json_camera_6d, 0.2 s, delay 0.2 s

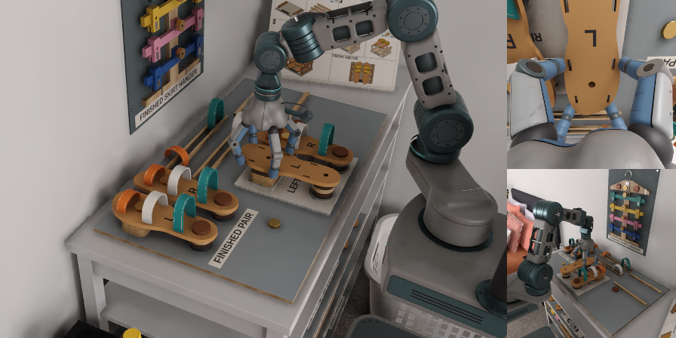R 20 -33 1409, -6 81 59, -94 16 -32, 99, tips 0 -67 157, 68 0 157, 0 52 157, -59 0 157. Base. Camera 876, 6 -81 -59
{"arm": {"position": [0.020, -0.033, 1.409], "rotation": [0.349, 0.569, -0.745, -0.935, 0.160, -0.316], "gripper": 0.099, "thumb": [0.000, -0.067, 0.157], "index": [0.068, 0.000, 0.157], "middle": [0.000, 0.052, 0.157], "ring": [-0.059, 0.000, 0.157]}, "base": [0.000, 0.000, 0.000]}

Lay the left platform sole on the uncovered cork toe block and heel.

{"arm": {"position": [0.020, -0.022, 1.417], "rotation": [0.349, 0.569, -0.745, -0.935, 0.160, -0.316], "gripper": 0.084, "thumb": [0.000, -0.037, 0.153], "index": [0.021, -0.004, 0.148], "middle": [0.004, 0.015, 0.145], "ring": [-0.017, -0.004, 0.146]}, "base": [0.000, 0.000, 0.000]}
